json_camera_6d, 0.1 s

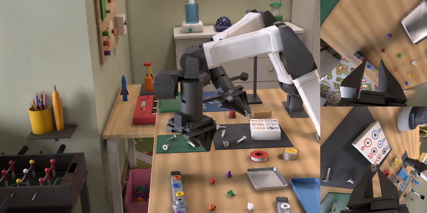R 295 19 1466, 49 86 -12, 65 -45 -61, 16. L 118 105 1172, 2 94 34, 64 25 -73, 36. Camera 580, -5 -95 -32
{"right": {"position": [0.295, 0.019, 1.466], "rotation": [0.576, -0.221, 0.787, 0.655, -0.452, -0.606], "gripper": 0.016}, "left": {"position": [0.118, 0.105, 1.172], "rotation": [0.771, -0.233, 0.593, 0.637, 0.247, -0.730], "gripper": 0.036}}

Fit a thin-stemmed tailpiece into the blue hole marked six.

{"right": {"position": [0.304, 0.013, 1.463], "rotation": [0.661, -0.294, 0.690, 0.555, -0.426, -0.714], "gripper": 0.006}, "left": {"position": [0.118, 0.105, 1.172], "rotation": [0.771, -0.234, 0.593, 0.637, 0.246, -0.731], "gripper": 0.035}}
